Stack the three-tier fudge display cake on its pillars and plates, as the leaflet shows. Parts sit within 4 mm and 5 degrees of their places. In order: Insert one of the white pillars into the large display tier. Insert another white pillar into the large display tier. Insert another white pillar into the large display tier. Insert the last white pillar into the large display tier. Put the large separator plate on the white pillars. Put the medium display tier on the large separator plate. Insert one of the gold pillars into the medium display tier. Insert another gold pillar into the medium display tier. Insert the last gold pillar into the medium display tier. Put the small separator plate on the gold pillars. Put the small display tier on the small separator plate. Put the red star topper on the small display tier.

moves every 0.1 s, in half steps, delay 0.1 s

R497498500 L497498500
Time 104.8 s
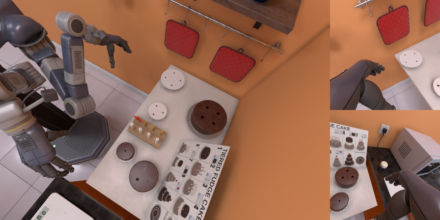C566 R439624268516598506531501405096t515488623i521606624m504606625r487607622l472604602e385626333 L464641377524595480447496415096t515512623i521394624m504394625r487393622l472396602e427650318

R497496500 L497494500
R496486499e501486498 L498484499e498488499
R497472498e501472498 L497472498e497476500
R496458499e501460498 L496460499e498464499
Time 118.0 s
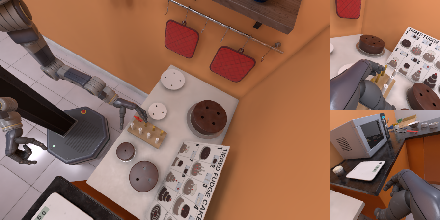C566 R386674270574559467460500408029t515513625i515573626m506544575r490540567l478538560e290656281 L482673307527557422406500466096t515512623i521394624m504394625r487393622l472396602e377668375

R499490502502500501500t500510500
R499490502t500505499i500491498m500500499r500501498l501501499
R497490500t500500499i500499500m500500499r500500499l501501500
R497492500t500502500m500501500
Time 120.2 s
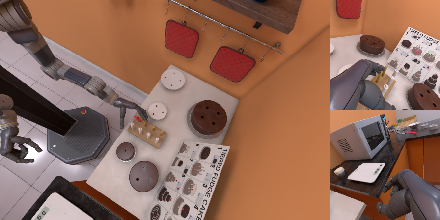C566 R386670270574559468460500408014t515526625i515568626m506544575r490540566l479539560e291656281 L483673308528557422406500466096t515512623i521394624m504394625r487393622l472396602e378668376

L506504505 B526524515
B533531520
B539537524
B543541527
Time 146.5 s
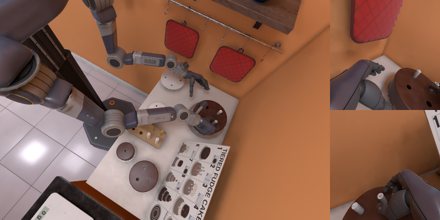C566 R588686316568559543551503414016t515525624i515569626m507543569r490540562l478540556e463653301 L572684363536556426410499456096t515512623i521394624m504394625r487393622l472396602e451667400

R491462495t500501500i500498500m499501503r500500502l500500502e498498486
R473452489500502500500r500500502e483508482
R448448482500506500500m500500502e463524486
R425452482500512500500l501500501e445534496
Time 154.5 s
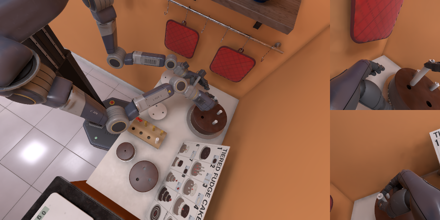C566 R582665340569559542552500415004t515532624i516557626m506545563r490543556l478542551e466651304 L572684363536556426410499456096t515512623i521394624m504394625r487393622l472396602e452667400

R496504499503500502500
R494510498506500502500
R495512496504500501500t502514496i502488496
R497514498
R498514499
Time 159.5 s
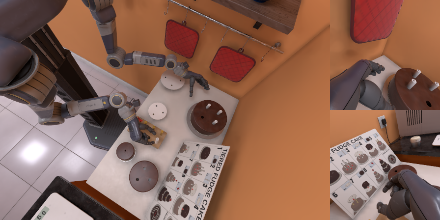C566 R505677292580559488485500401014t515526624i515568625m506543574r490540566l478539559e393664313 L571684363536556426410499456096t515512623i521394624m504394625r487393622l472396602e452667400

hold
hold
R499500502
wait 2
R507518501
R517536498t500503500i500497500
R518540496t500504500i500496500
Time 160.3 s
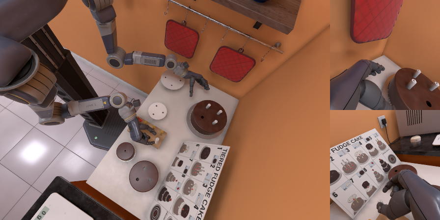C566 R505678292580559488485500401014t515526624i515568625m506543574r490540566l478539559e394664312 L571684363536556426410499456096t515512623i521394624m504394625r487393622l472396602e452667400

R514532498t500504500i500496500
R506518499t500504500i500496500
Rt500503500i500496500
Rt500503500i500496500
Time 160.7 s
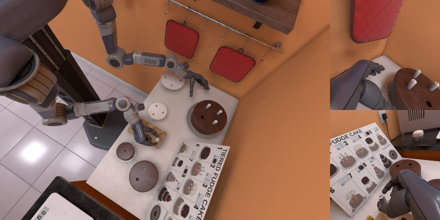C566 R509686292580559488485500401008t515530624i516564625m506543574r490540566l478539559e397665312 L572684363536556426410499456096t515512623i521394624m504394625r487393622l472396602e452667400

Rt499503500i500495500
Rt499504500i500495500
Rt500503499i500496499r500500499
Rt501508497i501492497m500500497r500500497l501501498
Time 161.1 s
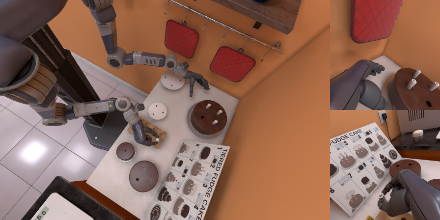C566 R509686292580559488485500401004t515532624i515560626m506543574r490540566l478539559e396665312 L571684363536556426410499456096t515512623i521394624m504394625r487393622l472396602e452667400

Rt501513495i502488495
R500496500i502489496m500500497r500500497l501501497
R499476502t501513496i502488496m500500497r500500497
R499452502m500500497l501500498
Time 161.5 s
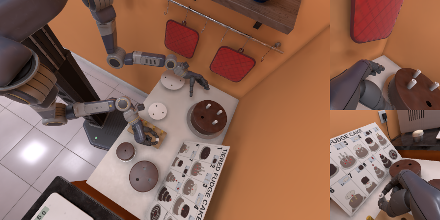C566 R509686292580559488485500401002t515534624i516559625m506544571r490540563l479540557e397665312 L571684363536556426410499456096t515512623i521394624m504394625r487393622l472396602e452667400

R499438502m500500497r500500497l500500498
R506436505500498500500
R538452519500488500500m500500497r500501497l500500498
R571468535500478500500
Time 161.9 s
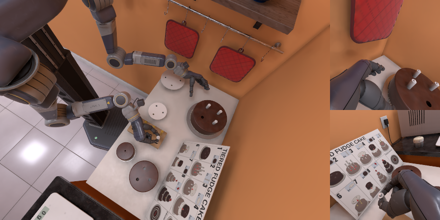C566 R510674293580559489486500401002t515534624i516559625m507544568r490540560l479540554e400666311 L571684363536556426410499456096t515512623i521394624m504394625r487393622l472396602e452667400

R588478543498474499500t502512497m500500497r500501497l500501498
R591482545498470499500
R590482547500470500500m500501498r500501498
R589480546500470500500m500501498l500501499
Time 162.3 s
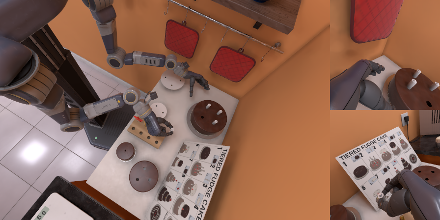C566 R528669302581559503504500400002t515534624i516559625m507544565r490541557l478541552e416668307 L572684363536556426410499456096t515512623i521394624m504394625r487393622l472396602e452667400

R589480546500470500500
R590482544500470500500e583486478
R591482545501470498500
R593482544501470498500
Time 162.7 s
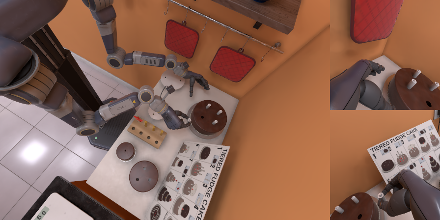C566 R548665313578559521526500404003t515534624i516559625m507545563r490542556l478542551e434666303 L571684363537556426410499456096t515512623i521394624m504394625r487393622l472396602e452667400

R591482545500470500500
R584484542500472500500
R562502531500480500500
R537518518500488500500
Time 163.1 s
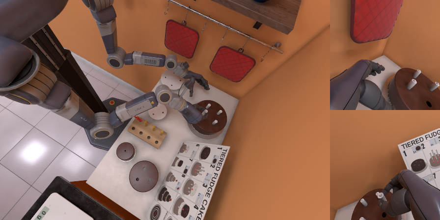C566 R568662323571559537547499412003t515534624i516559625m507545563r490542556l478542551e451660300 L572684363537556426410499456096t515512623i521394624m504394625r487393622l472396602e452667400

R514516508501494498500
hold
hold
hold
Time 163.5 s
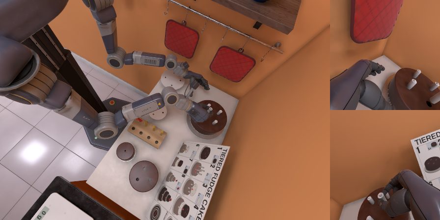C566 R573664326569559542552500414003t515534624i516559625m507545563r490542556l478542551e454659300 L572684363536556426410499456096t515512623i521394624m504394625r487393622l472396602e451667400

hold
hold
R494506501502500501500
R493512502
R496512502
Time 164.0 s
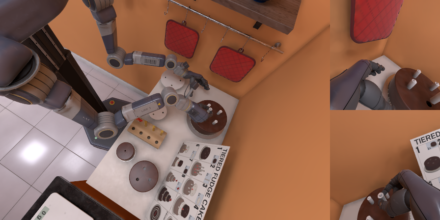C566 R573665325569559542552500414003t516534624i516559625m507545563r490542556l478542551e454659300 L572684363536556426410499456096t515512623i521394624m504394625r487393622l472396602e452667400

R497512500
R498514499
R498512499
R497506500
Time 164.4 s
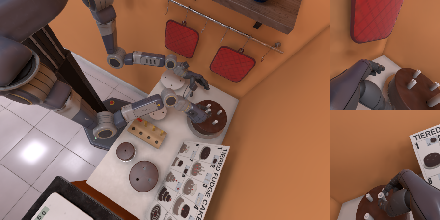C566 R572668326569559542552501414003t515534624i516559625m507545563r490542556l478542551e453659300 L572684363536556426410499456096t515512623i521394624m504394625r487393622l472396602e452667400

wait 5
R498498499
hold
hold
hold
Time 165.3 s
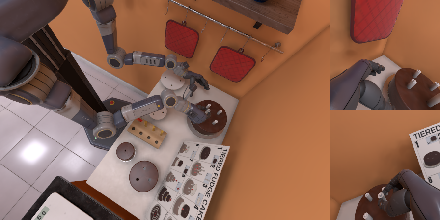C566 R572669326569559542552501414003t515534624i516559625m507545563r490542556l478542551e452660300 L572684363536556426410499456096t515512623i521394624m504394625r487393622l472396602e452667400

R497500500
R497504500
hold
hold
hold
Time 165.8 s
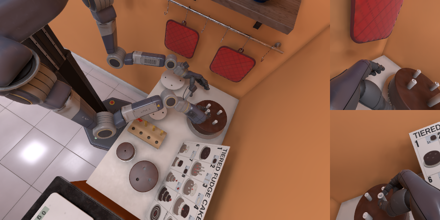C566 R572670326569559542552501414003t515534624i516559625m507545563r490542556l478542551e452660300 L572684363536556426410499456096t515512623i521394624m504394625r487393622l472396602e452667400

R497520500
R497542500
R497556500
R499556502t501510497i501491497r500501500
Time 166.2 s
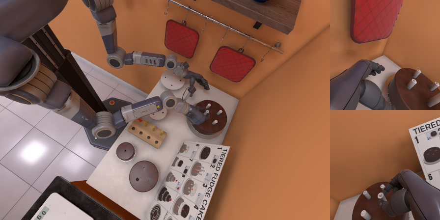C566 R572673326569559542552501414003t515534624i516559625m507545563r490542556l478542551e451660301 L572684363536556426410499456096t515512623i521394624m504394625r487393622l472396602e452667400

R499546502t500503499i500497499
R497532500t500499500i500501500r500499500e501500496
R497516500t500498500i500502500r500499500
R498504499t501497500i500503500
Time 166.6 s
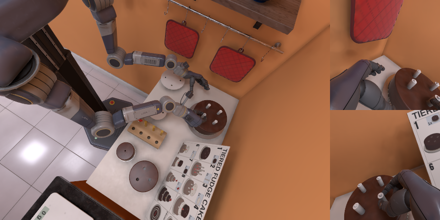C566 R572685326569559542552501414004t515533624i516560625m507545563r490542556l478542551e450661301 L572684363536556426410499456096t515512623i521394624m504394625r487393622l472396602e452667400

Rt500496500i499504500
Rt500493500i500507500m500499505r500500503l501498502
Ri500506500m500499504r500499504l501498505
Rt500497500i500504500m500499508r500499508l500499504
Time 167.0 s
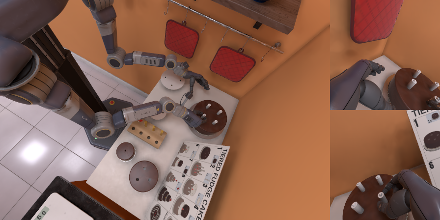C566 R572686326569559542551501414011t515528624i515565625m507544564r490542557l478541552e450661301 L572684363536556426410499456096t515512623i521394624m504394625r487393622l472396602e452667400

Rm499500506l500499503
Rm499500506l500500502 Li499500500m500508500r500502501
Rm500500502r500500502 Li497500500m500530494r500525500l501510505
Rm500500502l500500502 Li495500500m501553474r501555484l504540505
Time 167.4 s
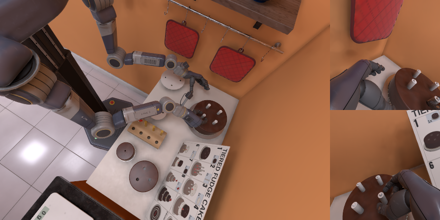C566 R572686326569559542551501414016t515525624i515569625m506543572r490540564l478539556e450661301 L572684363536556426410499456096t515512623i521394624m504395625r487393622l472396602e452667400

Li495500500m502551453r502559458l507562483
Rl500500502 Lm502530457r502538446l506552457
Lr502513462l503524456
Rl501500501 Ll500502475
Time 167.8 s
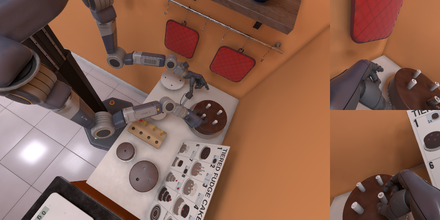C566 R572685326569559542551501414016t515525624i515569626m506543574r490540566l478539558e450661301 L572684363536556426410499456072t515512623i515395624m506455582r489459583l478458587e452667400

Lr500500496l500499491
Ll500499497
hold
Ll501500499
R497496500t500496500i500503500 L496498502t500497501i500508502
R492480497t500488500i500511500 L483502515499494502500t500489502i500517502
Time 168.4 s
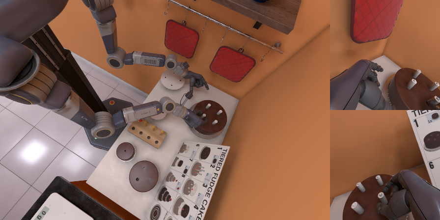C566 R572686326569559542551501414016t515525624i515569626m506543574r490540566l479539559e450661301 L572684363536556426410499456072t515512623i515395624m506457575r490460566l478461561e452667400

R485460496t500487500i500512500 L468504531496484505500t500489501i500516501l500500499
R465452506502494504500 L452506546492476507500t500488500i500511500
R443458522504488505500 L442506559491470508500t500490500i500503500
R427472542507482508500 L438506563491466508500t500489500i500505500
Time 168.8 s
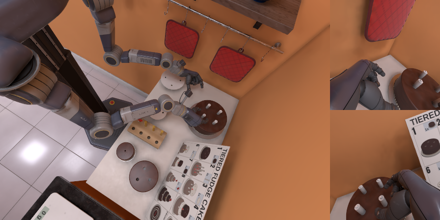C566 R569679326568559544553502415034t515513624i515581626m506543574r490540566l479539559e447662300 L566685369542555428416495446051t515500625i515412625m506457575r490460566l479461560e444668406

R423484560507476511500 L438506563490464510500t500495500
R424490565507474511500 L439508562490464510500t500497500i500504500
R426494566509474512500 L441508563491464511500t500497500i500502500
R431502573509472512500 L441508560490466513500t500493500i500508500m500500499r500500499
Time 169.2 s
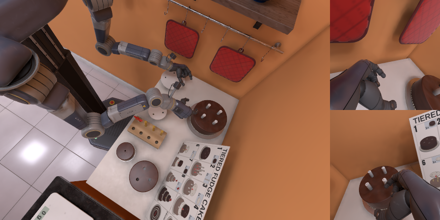C566 R552674338556561557565510425036t515512624i515581626m506543574r490540566l479539559e437666301 L553687384556554438433486427040t515491625i515417625m506457575r490460566l479461560e433666422

R437512578509472512500 L441508560489466511500t500499500i500501500r501500500
R446526582509472515500 L439508562490464510500t500495499i500506499r500500499
R457536585509472515500 L439508562490464510500t500501500i500496500r500500501e460478532
R474548583509472512500 L441508560491466511500i500497500e462476529
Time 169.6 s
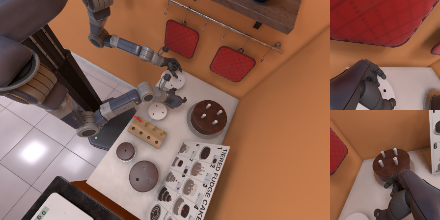C566 R538677355537561570578521441036t515512624i515581626m506543574r490540566l479539559e432667303 L541688398567555450456476414033t515487624i515421625m506457574r490460566l479461559e423662431

R486554580509472512500 L443508557491468511500e463478519
R492548562507480511500 L455506546494474508500e470484510
R496534545505486506500 L468504531496482505500
R500518523503492502500e518496493 L482502517498492503500r500500499
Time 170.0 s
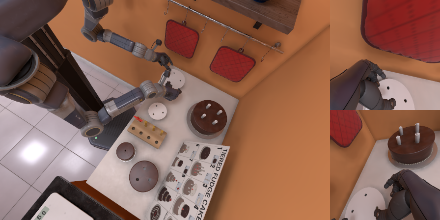C566 R533688373517559579585532458036t515512624i515581626m506543574r490540566l479539559e436666303 L529690411573557463479468408035t515488625i515419625m506457574r490460567l479461559e415657436

hold
R498500499 L498498499500500500500
hold
R498502499 L498502499
